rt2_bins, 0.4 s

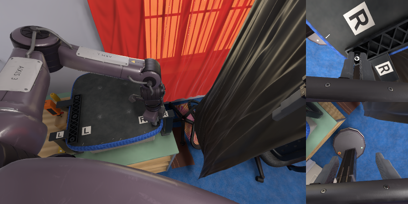R 322 -219 607, 0 0 -100, -17 -99 -1, 69. L 411 97 263, -4 -9 -100, 100 -9 -3, 10. Base. Head 17 55. Camera 124 20 846, 55 17 -82, 29 -96 0

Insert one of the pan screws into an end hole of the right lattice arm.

0 128 128 128 128 128 128 94 128 128 128 127 130 128 239 128 128 128 128 128
